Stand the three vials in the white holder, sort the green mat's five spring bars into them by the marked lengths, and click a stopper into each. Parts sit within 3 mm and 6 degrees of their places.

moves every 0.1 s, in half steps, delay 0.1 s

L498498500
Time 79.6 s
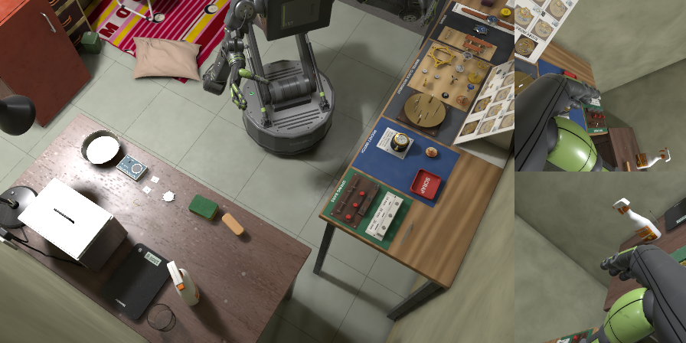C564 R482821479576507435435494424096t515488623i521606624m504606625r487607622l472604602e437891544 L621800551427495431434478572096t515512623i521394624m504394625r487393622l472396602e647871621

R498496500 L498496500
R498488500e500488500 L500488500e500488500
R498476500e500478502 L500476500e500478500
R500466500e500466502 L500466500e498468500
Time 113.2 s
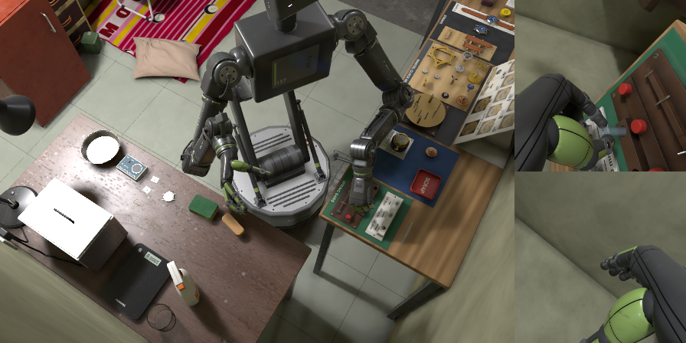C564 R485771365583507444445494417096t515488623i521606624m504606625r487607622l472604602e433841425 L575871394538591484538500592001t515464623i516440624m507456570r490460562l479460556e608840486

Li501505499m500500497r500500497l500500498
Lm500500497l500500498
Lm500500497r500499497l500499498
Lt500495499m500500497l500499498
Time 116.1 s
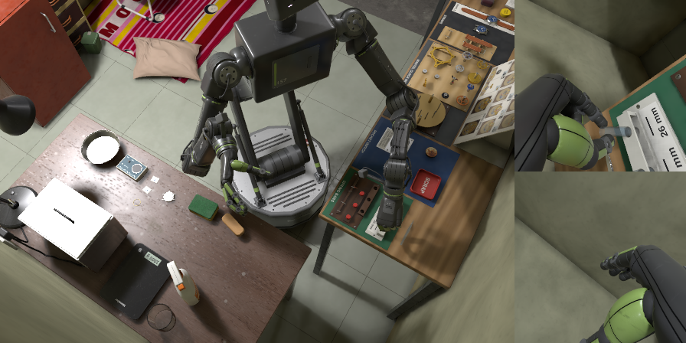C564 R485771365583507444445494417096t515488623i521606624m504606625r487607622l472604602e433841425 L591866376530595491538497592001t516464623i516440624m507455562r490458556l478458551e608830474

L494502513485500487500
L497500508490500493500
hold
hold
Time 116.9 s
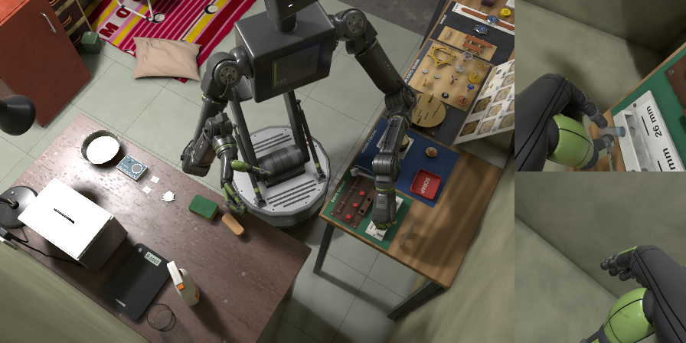C564 R485771365583507444445494417096t515488623i521606624m504606625r487607622l472604602e433841425 L591869378538590481538504592001t516464623i516440624m507455562r490458556l478458551e608834479

L500506503
hold
hold
Lt501493498i501507498
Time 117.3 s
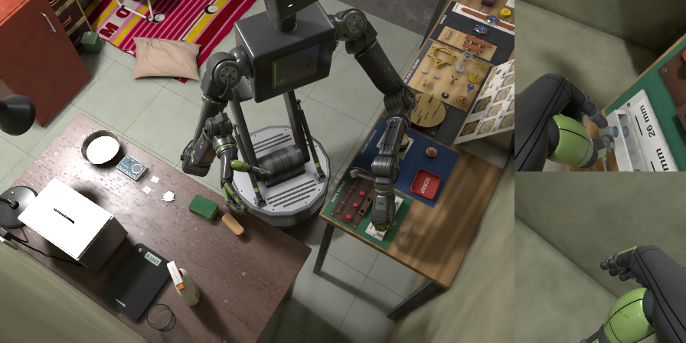C564 R485771366583507444445494417096t515488623i521606624m504606625r487607622l472604602e433841425 L591871378538590481538503592001t514464624i516440624m507455562r490457556l478458551e608835479

Lt501495499i501505499
Lt500498500i500502500
Lt500501500i500499500
Lt500503500i500497500
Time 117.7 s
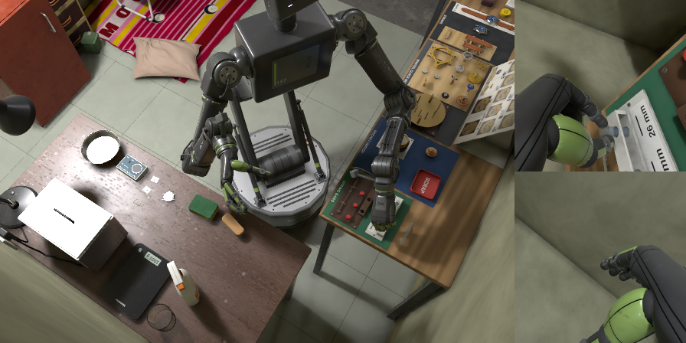C564 R485771365583507444445494417096t515488623i521606624m504606625r487607622l472604602e433841425 L591871378538590481538503592002t514464624i516440625m507455562r490457556l478458551e608835479

Lt500504500i500496500
Li500497500
Lt500505500m500501504r500502502l500501502
Lm500502507r500501504l500501503
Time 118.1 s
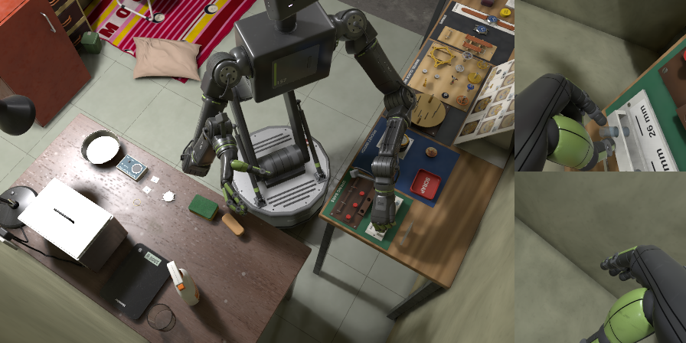C564 R485771366583507444445494417096t515488623i521606624m504606625r487607622l472604602e433841425 L591870378538590481538503592008t514469624i516436625m507456563r490458556l478459551e608835479

Lt501503500i500499500m500502508r500503505l501503504
Lm499500504r500501506l501501505
L500494503t501502500i500498500m499500502l500500503
L498476506i499498500m500500502r500499503l500500503
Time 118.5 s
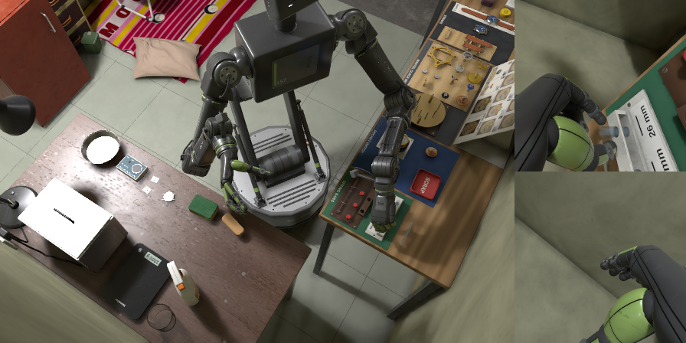C564 R485771365583507444445494417096t515488623i521606624m504606625r487607622l472604602e433841425 L590870378538590481538503592011t515472624i516435625m506457570r490460563l478461557e608835479

L495460511m500500502r500500502
L484466526m500500502r500500502
L478484536m500500502l501500501
L483494527r500500501
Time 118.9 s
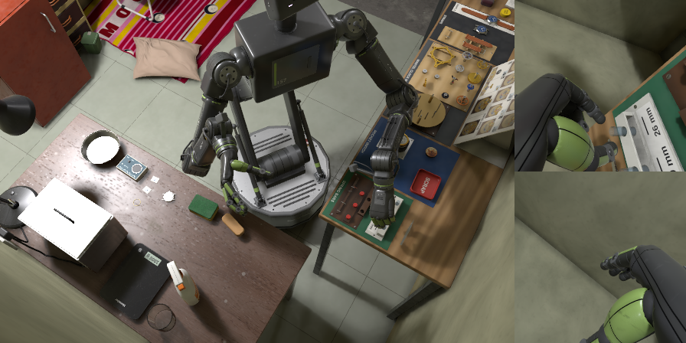C564 R485771365583507444445494417096t515488623i521606624m504606625r487607622l472604602e433841425 L587865382538590481538504592013t515473624i515433625m506457572r490460565l478461559e610835481

Lm500499502
hold
hold
hold
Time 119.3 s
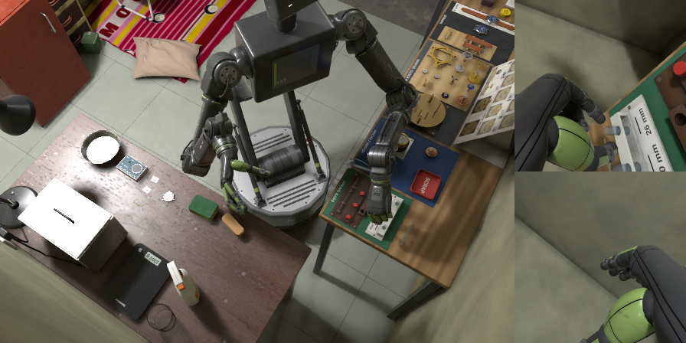C564 R485771365583507444445494417096t515488623i521606624m504606625r487607622l472604602e433841425 L587864383539590481538503592013t515473624i515433625m506457574r490460566l479461559e610835482

Lt500504501i500495502
L500498503t499516502i499482502
Lt500529501i500471500
Lt500534498i500468497
Lt501525497
